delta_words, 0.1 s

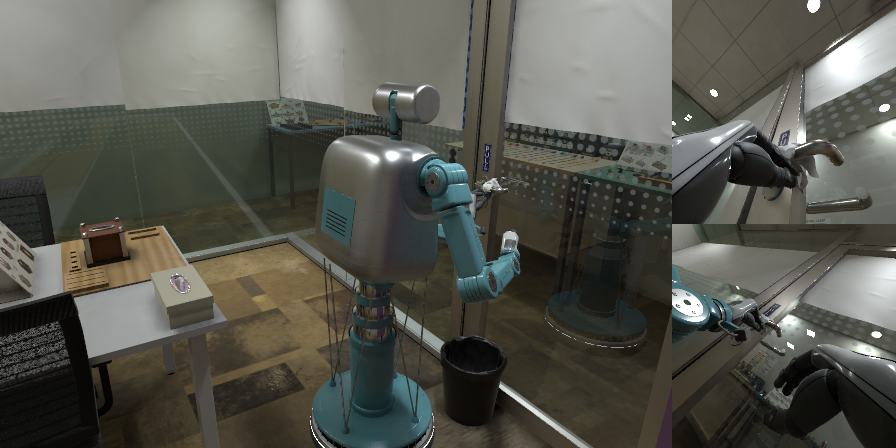R 624 675 1625, 38 50 78, 22 -86 45, 30, tips 15 24 124, 24 69 126, 7 70 125. L 600 543 1844, 85 -23 48, 39 88 -28, 0, tips 12 -43 125, 21 -49 125, 4 -49 127. Base. Camera 1517, -1 34 94, 100 2 0

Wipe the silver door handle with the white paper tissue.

R right 0 open 1t500500500 L right 3 up 2 away 1 tipaway 0t504483494i500509496m501508496 B500500500
